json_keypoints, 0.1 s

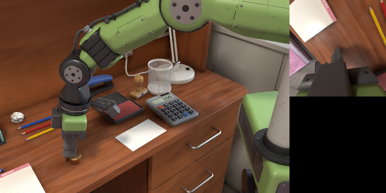R 64 576 793, -7 19 -98, 94 34 0, 0. Camera -459 350 1285, 85 7 -53, 9 -100 0
{"arm": {"points": [72.8, 552.7, 910.8, 54.6, 572.4, 793.4, 73.4, 579.2, 793.4]}}

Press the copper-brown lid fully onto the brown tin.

{"arm": {"points": [73.1, 552.4, 903.7, 54.8, 572.1, 786.3, 73.9, 579.1, 786.2]}}
